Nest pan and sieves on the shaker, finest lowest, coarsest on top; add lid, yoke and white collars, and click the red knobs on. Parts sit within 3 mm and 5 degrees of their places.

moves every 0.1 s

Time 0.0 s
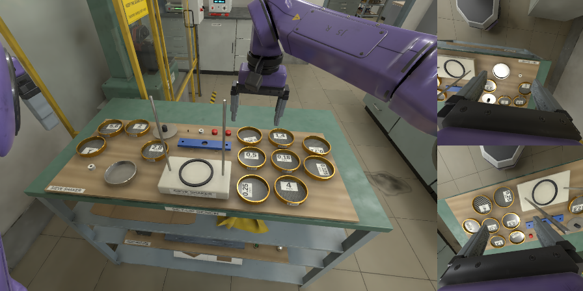C544 R525575352500600500402500519094e569532281 L402565336500600500402500518094e459511274

R500500500500500500488
R508500494500503500500
R521500485500509500474
R535500475500515500500
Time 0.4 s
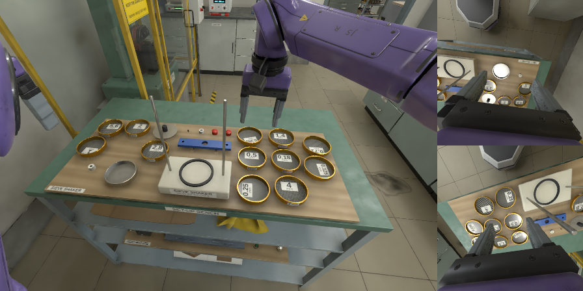C544 R528575349500600500403500524067e572531280 L402565336500600500402500518094e459511274

R545500467499521501492
R546502466498524501500
R541504468496526502497
R531507473494526502500
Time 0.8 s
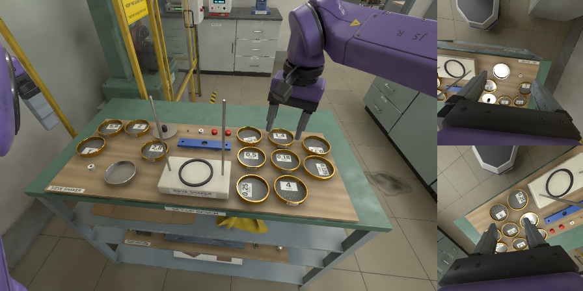C544 R541576339498600499412499547056e588528272 L402564336500600500402500519094e458511275

R521509479493526504497
R513510484492525505500
R509511487492525506497
R507511488492525506500
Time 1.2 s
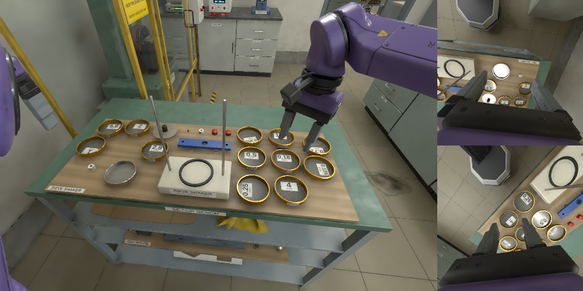C544 R546579334491599492428499570050e596530268 L402565336500600500402500518094e459511274

R506512488493525507500
R506511489494525507500
R506511489495525508495
R506511489495525508500
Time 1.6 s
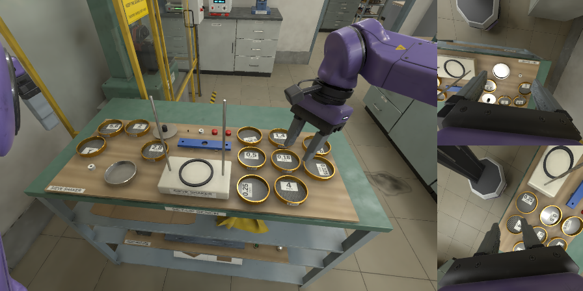C544 R548582330481598490450499587045e603533266 L402565336500600500402500518094e459511274

R506511490495525509497
R505511490496525509500
R505510491497525509500
R505510491497525509500e525513480
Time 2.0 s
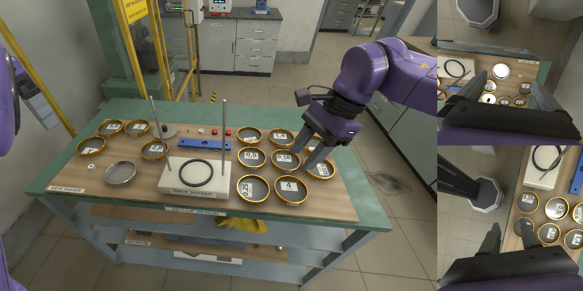C544 R549586327469595493476499597042e611538262 L402565336500600500402500518094e459511274

R505510491498525509495e524513478
R506510492499525510500
R506510492499525510497
R506511492500525510500
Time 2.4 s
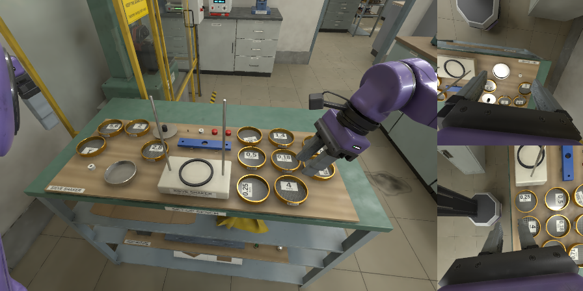C544 R551589325459591502503500600034e618542255 L402564336500600500402500518094e459511274

R506511492500525510500
R506510493501525509500
R507510493502525509495
R507510493503525509500
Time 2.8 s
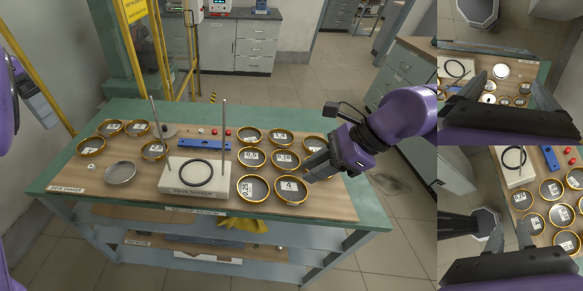C544 R553592323452586515530500595029e625548246 L402564336500600500402500518094e458511274

R507510493504525509497
R508510494504525509500
R508510494505525509500
R508510494505525508500
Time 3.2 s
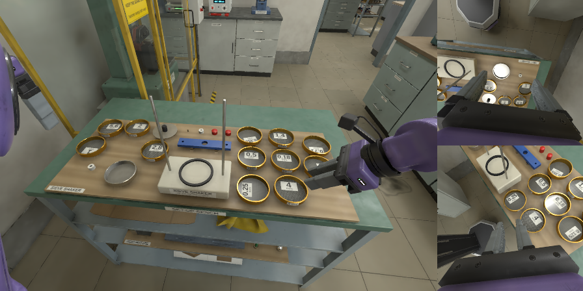C544 R556596321451581533555499584026e631556236 L402564336500600500402500518094e458511274

R508509494506525508495
R509509494506524507500
R509510494506524507500
R508508495505521506500
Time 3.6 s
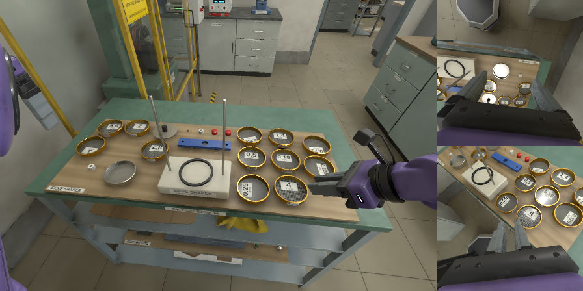C544 R559599319456574551575499566021e634565226 L402564336500600500402500518094e458511274

R506506496505516504500
R504504497503511503500
hold
hold
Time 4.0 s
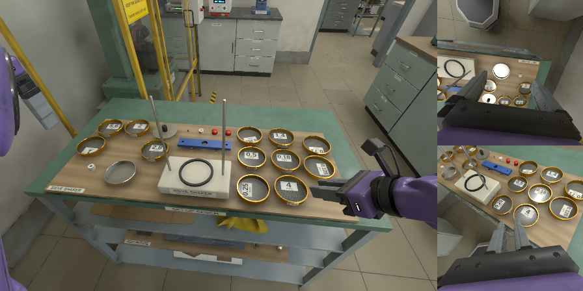C544 R560600318460571558582500557021e634570221 L402564336500600500402500518094e459511274

hold
R500500500
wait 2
B502500506
B508500521
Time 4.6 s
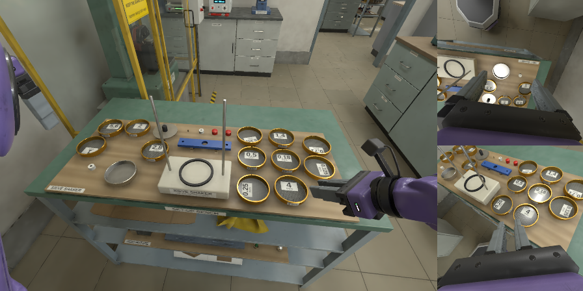C543 R560600318460571558583500556021e634570221 L402564336500600500402500519094e458511275

R499500501 L499500500 B515501539
B520501550
B520501549
B515501538
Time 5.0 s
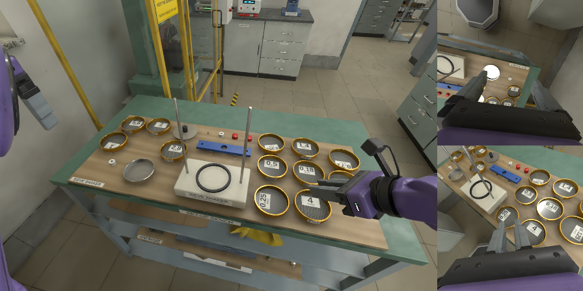C544 R560600318460571558583500556021e634570220 L402565336500600500402500518094e459511274

B507500520
hold
R502499496501500500500 L502497496
hold
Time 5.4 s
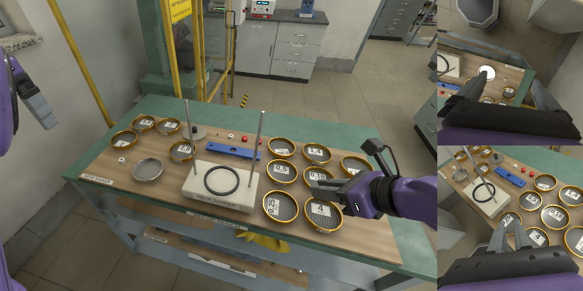C543 R560600318460571558583500556021e634570222 L402564336500600500402500518094e458511275

hold
hold
hold
hold
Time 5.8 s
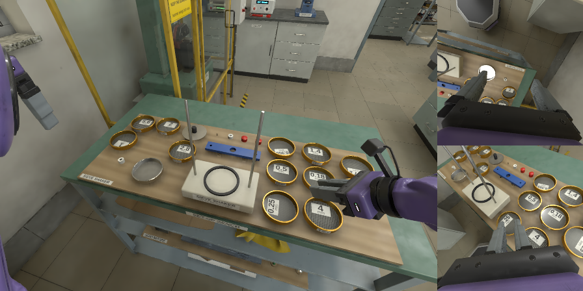C544 R560600318460571558583500556021e634570221 L402564336500600500402500519094e459511274

hold
hold
hold
hold
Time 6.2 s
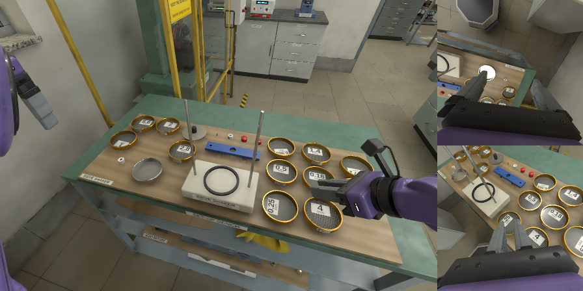C544 R560600318460571558583500556021e634570221 L402564336500600500402500518094e458511274

L501503503501500499500
L504509510502500497500
L508518520505501494500
L512528532507501491500e485501509
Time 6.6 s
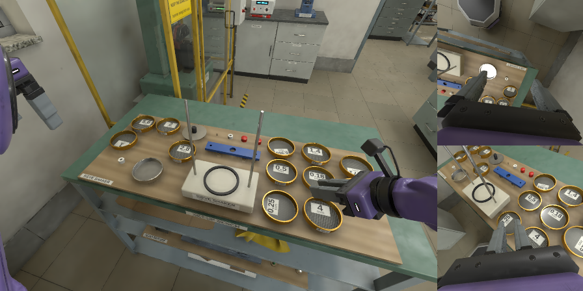C543 R560600318460571559583500556021e634570221 L403566339503600502402502519094e457511276

L517537541510501488500e479501511
L524544550512500485500e474502514
L531549557515498482500e469504516
L539552563517495478500e464506518
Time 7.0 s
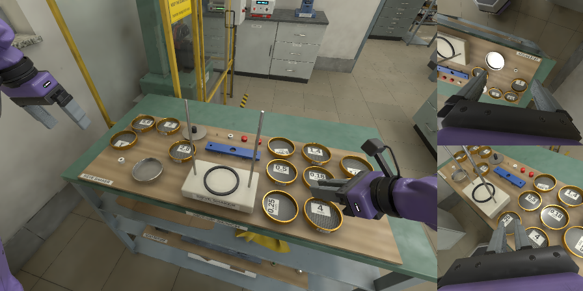C544 R560600318460571559583500556021e634570221 L410579353517598513403515520094e450512280

L546552568519492475500e460508519
L551550570520488473500e455511520
L553544571520483471500e452515519
L553537569519477469500e448519518
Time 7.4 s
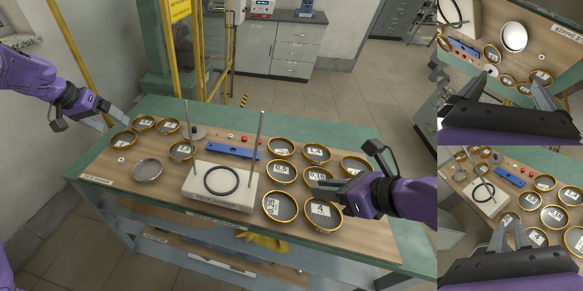C544 R560600318460571559583500556021e634570221 L425596374541585534409538515094e437515287

L550529566517472467500e446523516
L543521562513467467500e443527514
L533515556508463467500e442530511
L522510548503459467500e441534508
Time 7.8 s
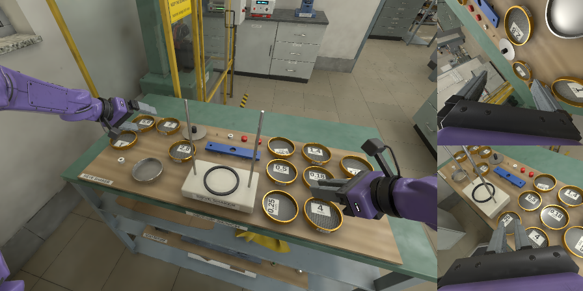C544 R560600318460571558583500556021e634570221 L440604395551561560425566496094e421523292

L511507539497458467500e441537503
L501505528491457467500e442540499
L492504517485459468500e444543494
L485504506479461468500e446545490
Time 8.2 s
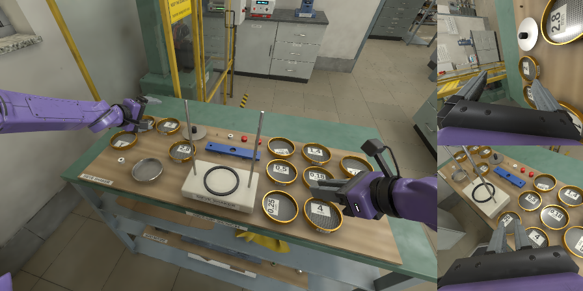C544 R560600318460571558583500556021e634570221 L443607405539550577462585464094e403535293

L477506496474463467500e449546485
L470507488471466466500e454546483
L466508480469469466500e460544481
L466507473468473466500e464543478
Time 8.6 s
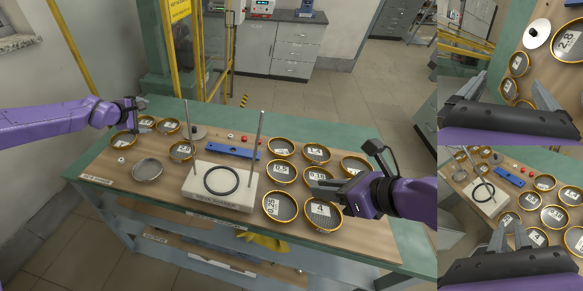C544 R560600318460571558583500556021e634570221 L435609403528561574512574434094e388549289

L469505467469477467500e468540475
L473500464471481468500e473537476
L476496463474485470500e477533475
L479492464477488473500e481529476
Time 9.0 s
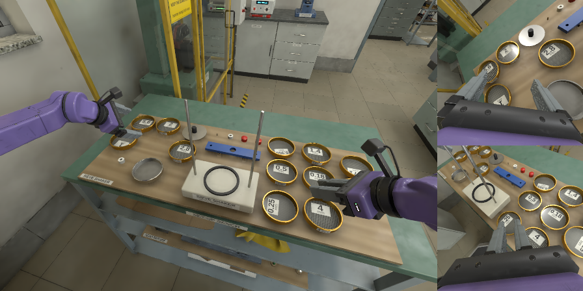C544 R560600318460571558583500556021e634570221 L425609393536572559550539422094e379561281

L481490466480491476500e485525479
L484489469483494479500
L487490474487496483500
L491491480490497487500
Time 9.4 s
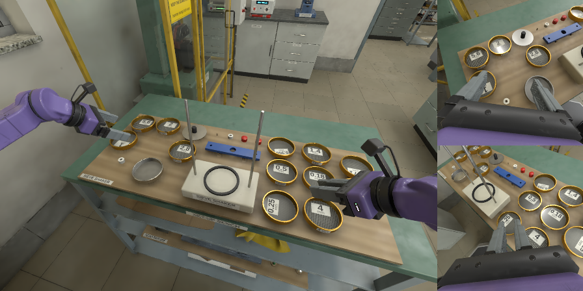C544 R560600318460571558583500556021e634570221 L419606383549572549562510422094e374568274

L494494486494499491500
L497496492
hold
L500499499499500499500
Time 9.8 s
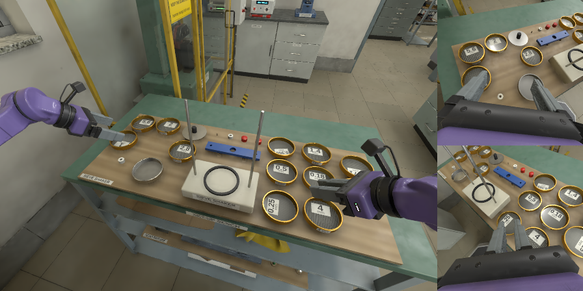C544 R560600318460571558583500556021e634570221 L418604380554571545564501423094e373570272

L500500500
hold
hold
L511509492500501500487
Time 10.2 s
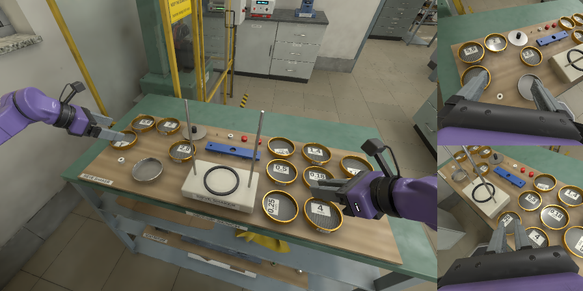C544 R560600318460571558583500556021e634570221 L418604380555571545564500423094e373570272

L523518483500502500467
L536528472500503500500
L544534466500503500476
L549537461500504500500
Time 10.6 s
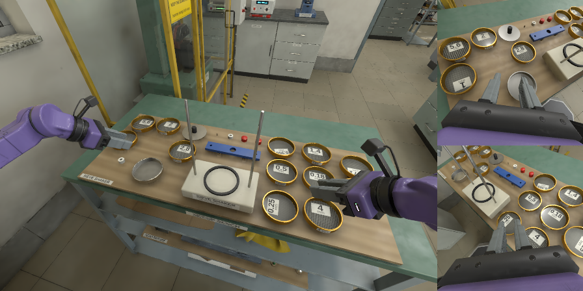C544 R560600318460571558583500556021e634570221 L428613371556571544562500421041e372574269

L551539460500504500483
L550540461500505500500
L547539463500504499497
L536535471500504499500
